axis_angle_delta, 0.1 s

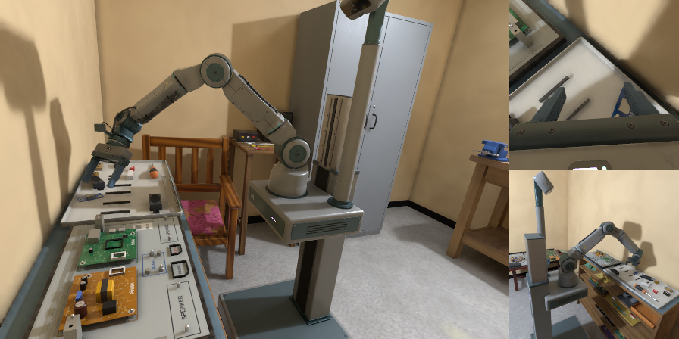R 702 -60 80, 41 51 -76, 77 -64 -1, 87. Base. Camera 574 871 417, -38 -88 -30, -93 37 9

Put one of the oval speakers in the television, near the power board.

position: 0.4 -6.6 0.2; rotation: -0.01 -0.05 -1.00 10.0; gripper: 9.1
base: 0.0 0.0 0.0
